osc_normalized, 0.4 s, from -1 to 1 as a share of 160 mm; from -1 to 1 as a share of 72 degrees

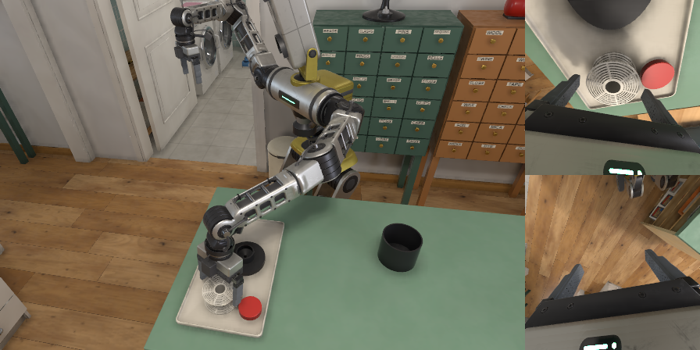R 319 -339 307, 0 0 -100, 0 100 0, 110. L 617 382 54, 15 4 -99, -27 96 0, 110. Base. Camera 785 892 816, -41 -67 -62, -83 55 -4

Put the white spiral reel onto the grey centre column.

[0.000, 0.000, 0.000, 0.000, 0.000, 0.000, -1.00, 0.000, 0.002, -0.045, 0.004, 0.006, 0.000, -1.00, 0.000, 0.000, 0.000]
